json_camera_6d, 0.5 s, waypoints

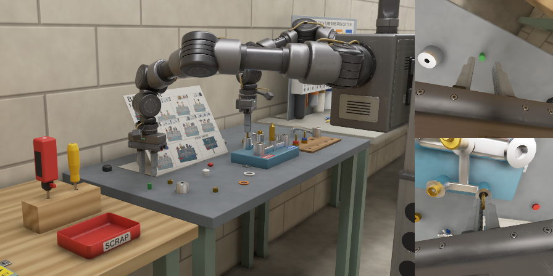R 153 -35 1811, 0 98 22, -27 21 -94, 6. L -184 102 1468, -1 98 22, -90 -10 43, 31. Base. Camera 1304, 1 -98 -22
{"right": {"position": [0.153, -0.035, 1.811], "rotation": [0.961, 0.063, -0.268, -0.275, 0.210, -0.938], "gripper": 0.006}, "left": {"position": [-0.184, 0.102, 1.468], "rotation": [-0.441, 0.191, -0.877, -0.897, -0.100, 0.430], "gripper": 0.031}, "base": [0.000, 0.000, 0.000]}

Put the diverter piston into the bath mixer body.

{"right": {"position": [0.154, -0.035, 1.810], "rotation": [0.961, 0.066, -0.267, -0.275, 0.210, -0.938], "gripper": 0.021}, "left": {"position": [-0.184, 0.102, 1.468], "rotation": [-0.443, 0.190, -0.876, -0.896, -0.102, 0.432], "gripper": 0.031}, "base": [0.000, 0.000, 0.000]}
